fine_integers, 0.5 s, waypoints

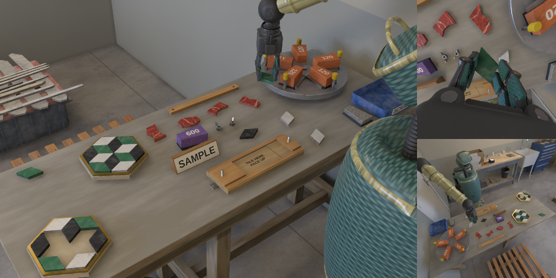R 673 -159 185, -1 0 -100, -65 -76 0, 42. Base. Camera -327 919 1039, 61 -50 -62, -63 -77 0
67322,-15884,18527,29471,-10846,-111,4180,0,0,0

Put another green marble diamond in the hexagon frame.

67404,-15741,18540,29455,-10841,-107,3690,917,104,2357
